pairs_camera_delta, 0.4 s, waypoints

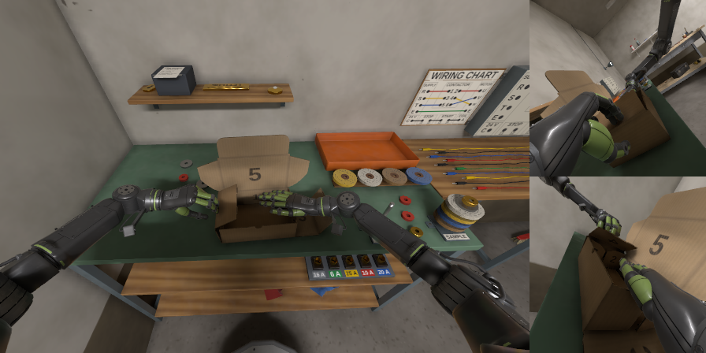R 56 149 688, -53 62 58, -80 -60 -9, 27, tips 51 105 74, 26 141 100, 4 153 102, -17 145 98, -40 123 84. L -169 111 623, 65 49 58, -74 55 38, 35, tips 15 -21 124, 24 -72 125, 6 -72 125, -10 -40 66, -22 -39 59. Base. Camera 594, 0 -72 -69

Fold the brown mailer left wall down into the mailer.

R: position x=+0 y=+11 z=+7 rotation rx=-1.3 ry=-0.4 rz=+0.5 grip=+1 thumb thumb_x=+0 thumb_y=+0 thumb_z=+0 index index_x=+0 index_y=+3 index_z=-4 middle middle_x=+0 middle_y=+0 middle_z=+0 ring ring_x=-1 ring_y=+0 ring_z=+1 little little_x=-2 little_y=-1 little_z=+1 | L: position x=+32 y=+2 z=+8 rotation rx=+0.1 ry=+0.0 rz=+0.0 grip=+1 thumb thumb_x=+0 thumb_y=+0 thumb_z=+0 index index_x=+0 index_y=-1 index_z=+0 middle middle_x=+0 middle_y=-1 middle_z=+0 ring ring_x=+0 ring_y=+0 ring_z=+0 little little_x=+0 little_y=+0 little_z=+0 | base forward=+0 left=+0 turn_left=+0.0
